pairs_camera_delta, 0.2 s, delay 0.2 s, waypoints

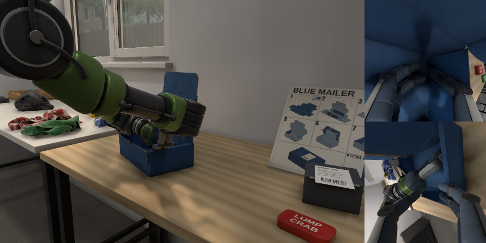R -78 40 797, -32 50 81, 26 86 -43, 37, tips 0 -19 146, 12 35 149, -12 36 150. L -26 127 872, 68 73 0, 44 -41 -80, 12, tips 0 18 146, 12 -17 147, -12 -5 143. Base. Camera 330, 1 -98 -21

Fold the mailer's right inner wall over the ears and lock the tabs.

R: position x=+1 y=+6 z=-2 rotation rx=-0.2 ry=+0.6 rz=+0.4 grip=+4 thumb thumb_x=+0 thumb_y=-1 thumb_z=+0 index index_x=+0 index_y=+2 index_z=+1 middle middle_x=+0 middle_y=+3 middle_z=+0 | L: position x=-2 y=+4 z=-1 rotation rx=-0.3 ry=+0.0 rz=+0.2 grip=+14 thumb thumb_x=+0 thumb_y=+0 thumb_z=+0 index index_x=+0 index_y=+0 index_z=+0 middle middle_x=+0 middle_y=-27 middle_z=+7 | base forward=+0 left=+0 turn_left=+0.0
